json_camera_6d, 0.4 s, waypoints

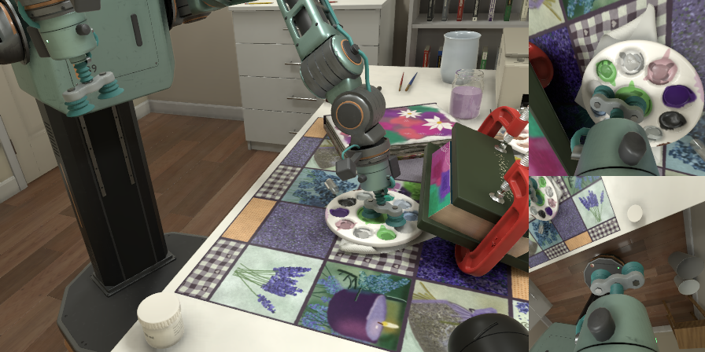R -201 -89 540, 21 84 50, -50 53 -68, 40. L 202 72 751, 29 93 24, -60 -2 80, 40. Camera 1206, -8 -87 -48
{"right": {"position": [-0.201, -0.089, 0.540], "rotation": [0.841, 0.110, -0.530, -0.500, 0.533, -0.683], "gripper": 0.040}, "left": {"position": [0.202, 0.072, 0.751], "rotation": [-0.745, 0.372, -0.554, -0.603, -0.019, 0.797], "gripper": 0.040}}

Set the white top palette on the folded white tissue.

{"right": {"position": [-0.201, -0.089, 0.540], "rotation": [0.841, 0.110, -0.530, -0.500, 0.532, -0.683], "gripper": 0.040}, "left": {"position": [0.180, 0.028, 0.751], "rotation": [-0.745, 0.371, -0.554, -0.603, -0.018, 0.798], "gripper": 0.040}}
